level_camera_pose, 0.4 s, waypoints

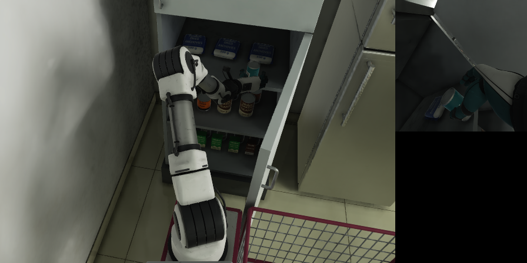R 263 944 1179, 20 26 94, 98 0 -20, 73, tips 15 5 125, 21 91 126, 4 94 125, -13 95 121. Camera 1880, 2 75 66, 100 -3 0
R566736545520526594598500480073t500500500i500500500m500500500r500500500

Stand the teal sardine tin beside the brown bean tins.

R568740555520526594598500480080t500494499i500503499
